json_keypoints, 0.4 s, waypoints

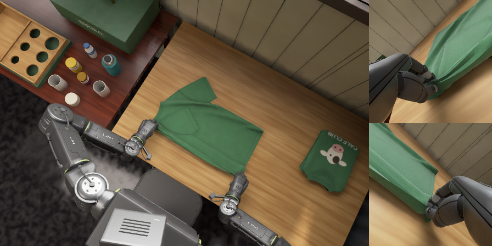R 371 -212 21, 31 0 -95, 95 0 31, 0, tips 11 42 100, 15 51 105, 3 49 105, -10 44 102, -23 46 92. L 373 221 22, 31 0 -95, -95 0 -31, 0, tips 13 -41 102, 20 -51 107, 3 -49 106, -10 -41 102, -23 -44 92. Base. Camera 268 2 1248, 16 9 -98, 51 -86 0
{"right": {"points": [333.3, -211.6, 135.0, 361.5, -211.6, 17.9, 380.5, -211.6, 24.1], "thumb": [11.1, 41.9, 100.2], "index": [15.0, 50.9, 105.2], "middle": [3.5, 49.4, 105.2], "ring": [-10.2, 44.3, 102.3], "little": [-23.1, 45.9, 91.8]}, "left": {"points": [335.4, 220.3, 136.0, 363.4, 220.6, 18.9, 382.4, 220.6, 25.2], "thumb": [13.0, -40.5, 101.7], "index": [19.7, -50.7, 106.5], "middle": [3.4, -49.4, 106.0], "ring": [-10.1, -41.3, 102.2], "little": [-23.0, -43.5, 91.7]}, "base": [0.0, 0.0, 0.000]}

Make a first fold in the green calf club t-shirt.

{"right": {"points": [331.6, -211.1, 135.7, 357.0, -211.2, 18.0, 376.2, -211.3, 23.9], "thumb": [14.1, 48.4, 96.7], "index": [17.0, 39.9, 101.2], "middle": [3.4, 44.9, 103.2], "ring": [-10.2, 47.8, 102.3], "little": [-23.1, 49.4, 91.8]}, "left": {"points": [333.0, 220.4, 137.1, 358.4, 220.4, 19.4, 377.5, 220.4, 25.2], "thumb": [15.0, -50.0, 95.7], "index": [17.2, -38.2, 101.0], "middle": [3.4, -43.9, 102.5], "ring": [-10.6, -45.8, 102.2], "little": [-23.0, -46.5, 91.7]}}
